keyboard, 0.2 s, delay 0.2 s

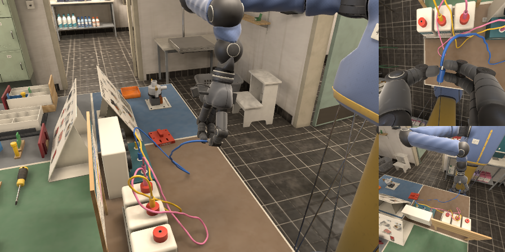R 57 463 713, -18 94 -29, -27 23 93, 6, tips 0 -16 158, 15 11 160, -15 14 160. Base. Camera 764, 0 49 87, 100 0 0

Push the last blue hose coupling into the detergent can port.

> a5 f8 s21 k3 q1 j9 x6
